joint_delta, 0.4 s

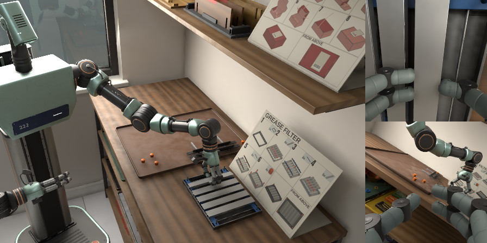R joints -12 13 122 99 -80 -13, 357 -44 114, 6 100 -1, 84 -4 53, 13, tips 0 -16 146, 12 14 146, -12 14 146. L joints 52 22 52 21 -96 -32, 671 425 21, 19 -7 -98, -92 33 -21, 23, tips 0 21 129, 12 -19 130, -12 -19 130. Torso joints 663. Base. Camera 1337 -401 974, -60 59 -53, 69 73 2

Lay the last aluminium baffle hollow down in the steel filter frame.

R500500500500500500499t500501500i500499499m500499499 L500500501500500500502t500502500i500498500m500498500 B500500500
